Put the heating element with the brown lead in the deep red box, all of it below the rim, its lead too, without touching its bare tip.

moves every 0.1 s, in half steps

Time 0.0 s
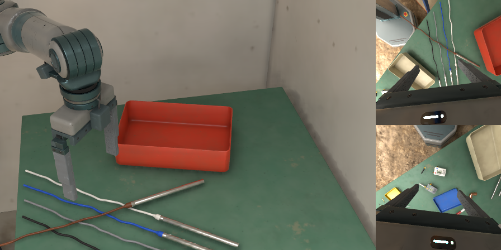C539 R469682317500600500546500589128e403632266 L457689441500600500546500589128e403644503

R497498500 L497498500500500500460
L503506506500492500460
L512520516499482499460
R496498498 L523536528500468497460e486524505
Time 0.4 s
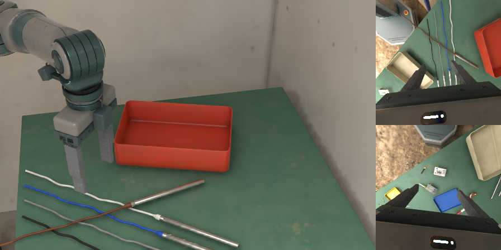C539 R469682317500600500546500589128e403632266 L458690442500600500543500590083e403644503

L531548540499458496460
L538554544499452496475
L539560548499450496500
L542560549500448494500
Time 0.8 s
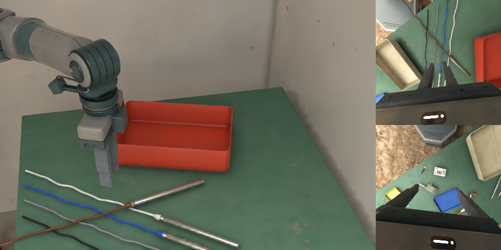C539 R469682317500600500546500589128e403632265 L463699448502600499520500598029e400649504

L542560551500448494500
L542560551502448493500
L542560551502448493500e497518500
L540560550502448493500e500524497
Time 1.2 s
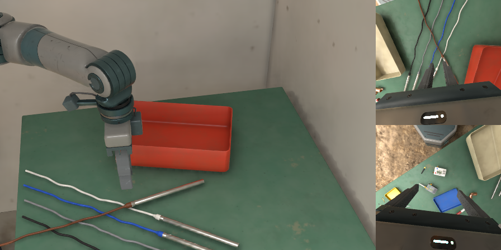C539 R469682317500600500546500589128e403632265 L471711458504600501488500599029e398651505

L540560550500448494500
L538554547500450494500
L532548544502456496500
L523534531502468496500
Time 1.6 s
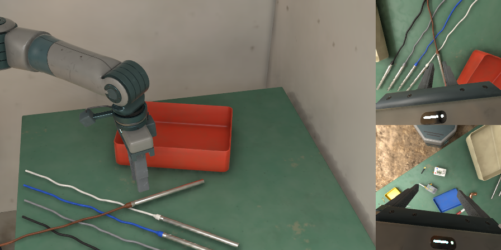C539 R469682317500600500546500589128e403632266 L478720465506600503462500592029e398654504

hold
hold
hold
L497498500
hold
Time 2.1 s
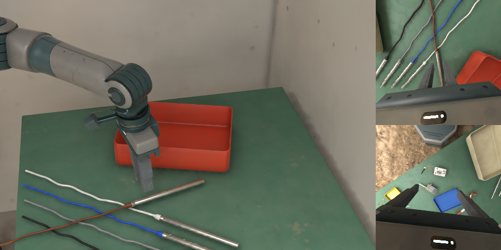C539 R469682317500600500546500589128e403632266 L479721467507600503457500590029e399654504

hold
hold
L496496498
L494494497
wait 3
L497500500
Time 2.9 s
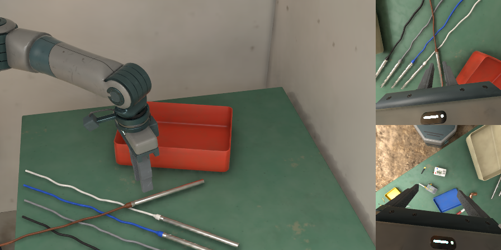C539 R469682317500600500546500589128e403632266 L479721466507600503457500590029e398654504

L497514500
L497530500
L496544498
L496550498
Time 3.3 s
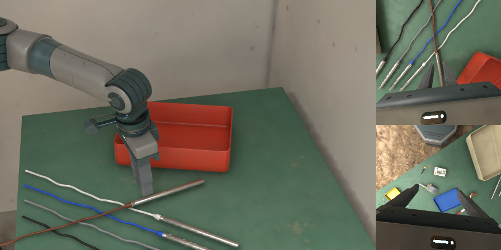C539 R469682317500600500546500589128e403632266 L479725466507600503457500590029e399654504

L496550498
L497544500
L497530500
hold
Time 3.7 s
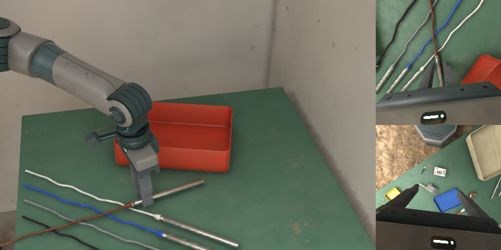C539 R469682317500600500546500589128e403632266 L478732466507600503457500590029e399654504

hold
L499498499500498500471
hold
hold
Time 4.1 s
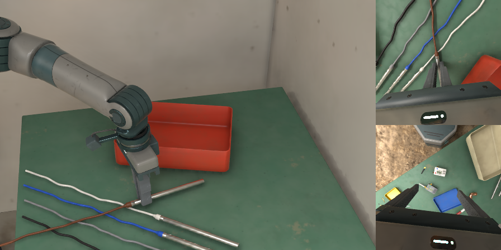C539 R469682317500600500546500589128e403632266 L478734466507600503457500590011e399654504

hold
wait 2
L499464499500504500500
L500430497501506499500
L507390493500514497500e507486499
